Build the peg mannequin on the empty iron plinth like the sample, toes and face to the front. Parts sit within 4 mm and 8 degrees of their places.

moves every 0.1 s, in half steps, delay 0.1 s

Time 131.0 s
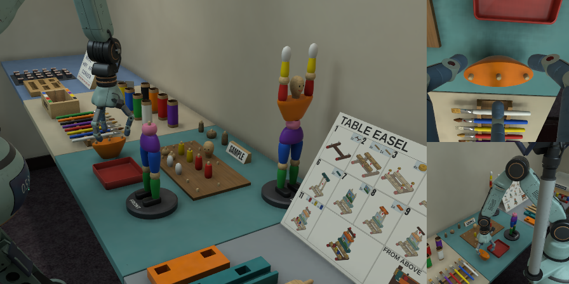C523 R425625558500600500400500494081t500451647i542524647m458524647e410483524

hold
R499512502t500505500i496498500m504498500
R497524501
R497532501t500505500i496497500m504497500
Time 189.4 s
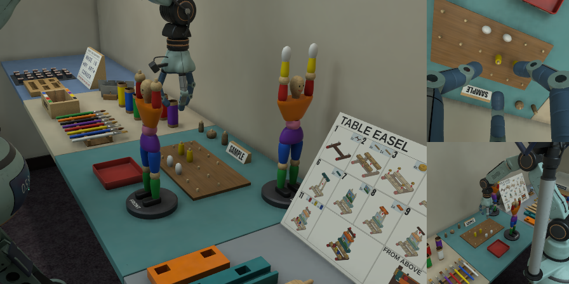C523 R479596542500600499466501594044t500470647i526515647m474515647e422478501

R502596580503506499500
R503594572503506499500
R502588553
R499578535501502498500
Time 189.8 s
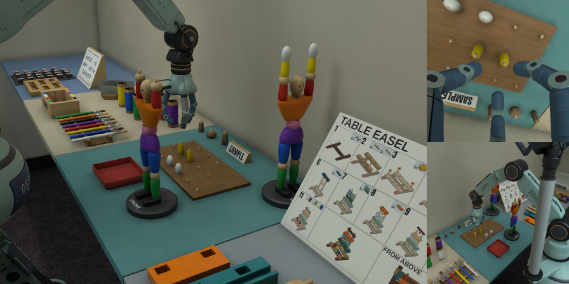C523 R479616559499600499470500595044t500470647i526515647m474515647e430494515

R499556516
R501534504
R501516498
hold
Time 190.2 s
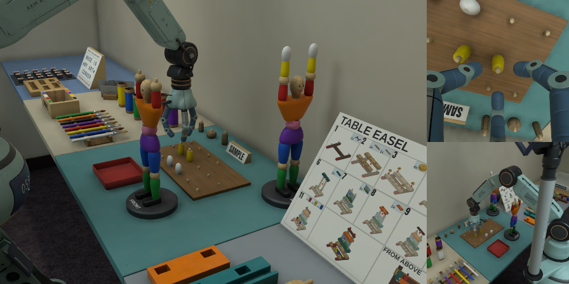C523 R479627562500600499471501596044t500470647i526515647m474515647e433503521

R500500500
hold
R500502500t500505500i495497500m506497500
R500514500
R500528500t500505500i495497500m506497499
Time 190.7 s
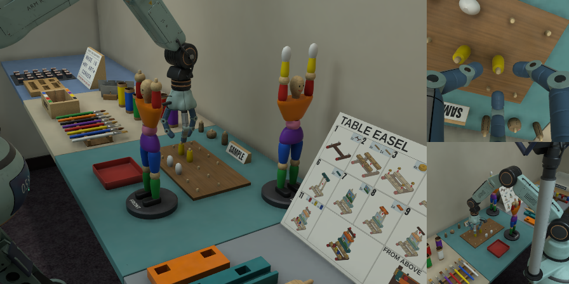C523 R479628562500600500471500596039t500472647i524514647m476514647e433503521

R500536500t500505500i495497500m506497499
R500538500t500505500i495497500m505497500
R501532498t500505500i495497500m504497500
R501520498t500505500i495497500m504497500
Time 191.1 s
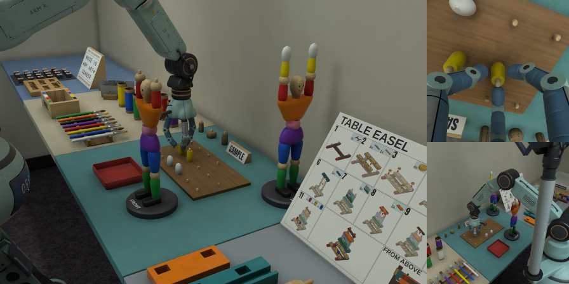C523 R479635562500600499471501596026t500478647i518511647m483510647e435508522

R500510500t500505500i495497500m505497500
Rt500505500i495497500m505497500
Rt500505500i495497500m503499500
Rt500505500i499500499m500500499
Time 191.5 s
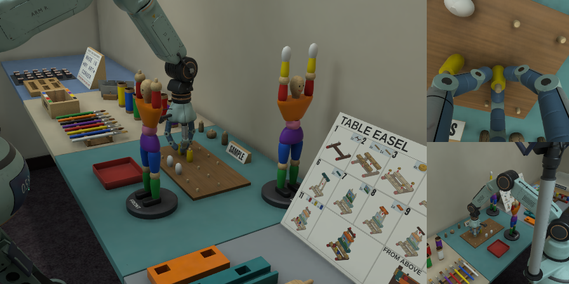C523 R479637562500600500471500596016t500484647i514508648m486507648e436510523

Rt500503498i494497497m506497497
Rt500504497i492495495m509495495
Ri493495496m508495496
Rt500503498i493496497m507496497
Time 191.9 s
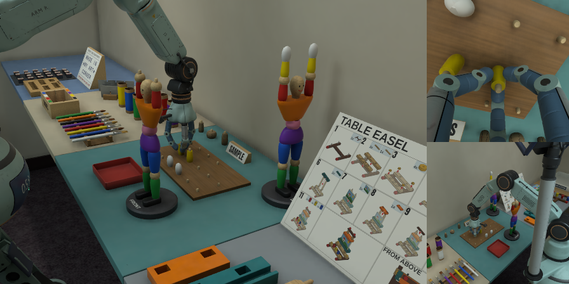C523 R479637562500600500471500596014t500485647i514507647m487507647e436510523

Ri494497497m506497497
hold
hold
R500486500
R501470498
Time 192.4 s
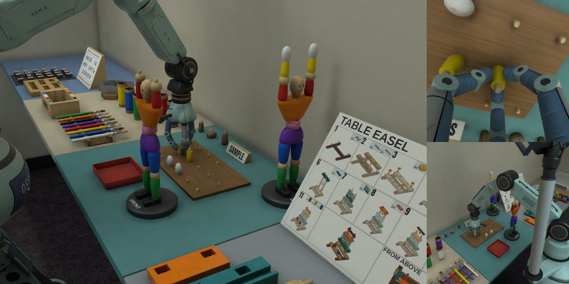C523 R479637562500600500471500596014t500485646i514507647m487507647e436510523

R499446491t500504498i493497497m507497497
R496424478
R496406459
R495398442t500505498i493497497
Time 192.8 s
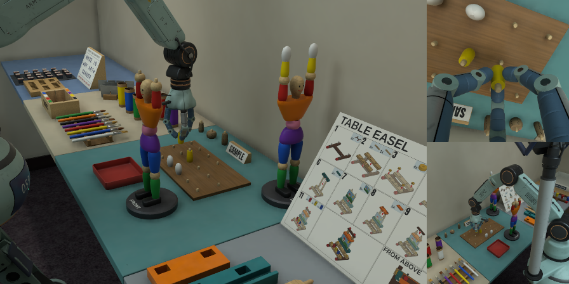C523 R479623559501600500471500596014t500485646i513507647m487507647e433501519

R493396429i492496496
R490398424499500502500m508496496
R491398422t500505498
R493398422
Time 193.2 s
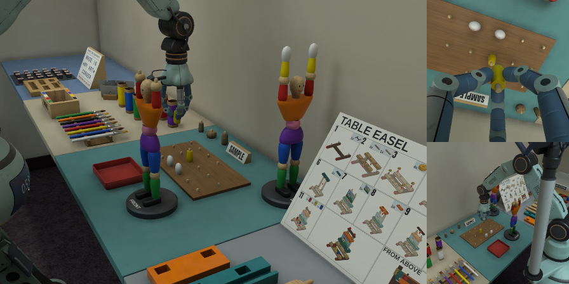C523 R477601543500600500471500596014t500485646i513507647m487507647e425483506

R493398422
R492400424
R492400424
R493398422
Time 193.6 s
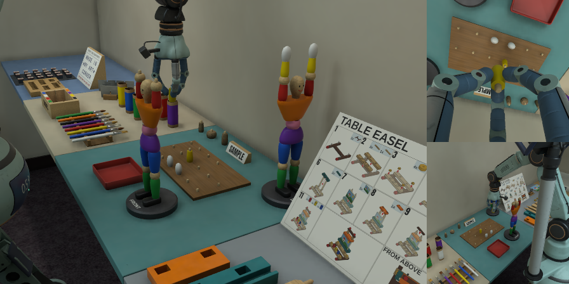C523 R475579527500600500471500596014t500485646i513507647m487507647e413469492

R492400418
R492402418
R493406414
R493412408
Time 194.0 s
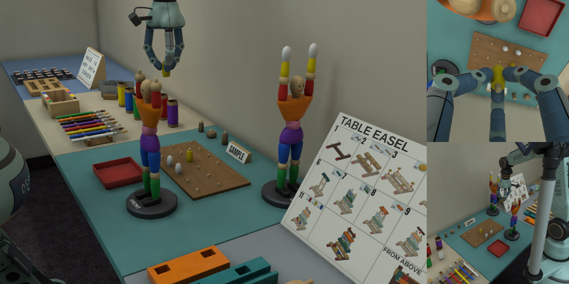C523 R473557509500600500471500596014t500485646i513507647m487507647e400461481

R494430400
R495454396
R495490408499500502500
R496522432
